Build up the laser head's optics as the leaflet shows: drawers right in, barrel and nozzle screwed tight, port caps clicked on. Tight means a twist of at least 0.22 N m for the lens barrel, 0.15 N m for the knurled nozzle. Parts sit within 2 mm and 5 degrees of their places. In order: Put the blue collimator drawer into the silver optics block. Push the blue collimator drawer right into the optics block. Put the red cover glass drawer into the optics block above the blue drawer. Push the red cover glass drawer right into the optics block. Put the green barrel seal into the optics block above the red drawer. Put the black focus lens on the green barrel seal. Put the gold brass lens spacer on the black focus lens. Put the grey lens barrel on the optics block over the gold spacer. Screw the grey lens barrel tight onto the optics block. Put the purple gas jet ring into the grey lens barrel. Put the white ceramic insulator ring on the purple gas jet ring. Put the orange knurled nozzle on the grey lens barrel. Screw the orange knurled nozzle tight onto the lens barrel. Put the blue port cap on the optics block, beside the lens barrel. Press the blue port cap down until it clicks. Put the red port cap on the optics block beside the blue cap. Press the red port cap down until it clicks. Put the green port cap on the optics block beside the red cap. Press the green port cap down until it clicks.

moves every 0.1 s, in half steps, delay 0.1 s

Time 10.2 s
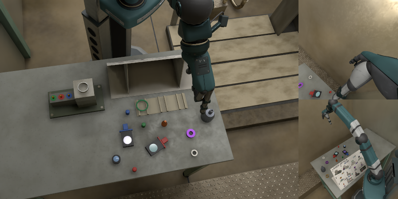C568 R542670323501600500525500403072t515488623i516605624m506544574e511664423

R500458500e502462498
R500458500e500462498
R500460500e500460500
R500462500e500458502
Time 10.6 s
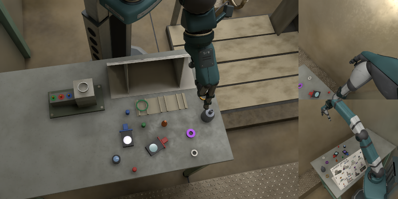C568 R542661323500600500525500403072t515488623i516605624m506544574e511655423

R500458500e500460500
R500458500e500460500
R500460500e500460500
R500462500e500460500
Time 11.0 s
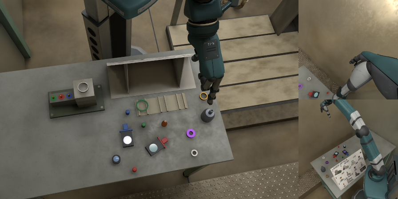C568 R542652323501600500525500403072t515488623i516605624m506544574e511647423

R500462500e498458502
R500462500e498458502
R500460500e500460500
R500460500e500460500
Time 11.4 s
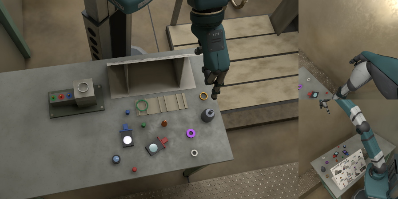C568 R542644323501600500525500403072t515488623i516605624m506544574e511638423

R500458500e500460500
R500458500e500460500
R500458500e500460500
R500460500e500458500
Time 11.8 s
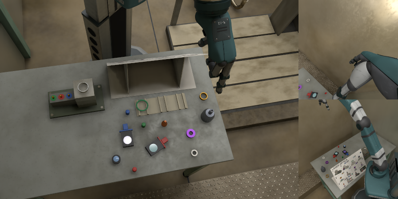C568 R542635323501600500525500403072t515488623i516605624m506544574e511629423

R500460500e500458502
R500460500e498458502
R500464500e499454506
R500472500e496452511
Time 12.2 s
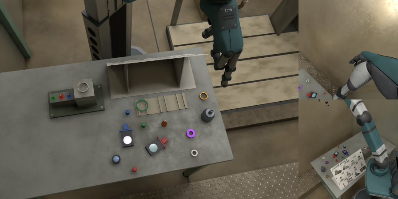C568 R542625323501600500525500403072t515488623i516605624m506544574e511619424

R500480500e498466509
R500486500e498484502
hold
hold
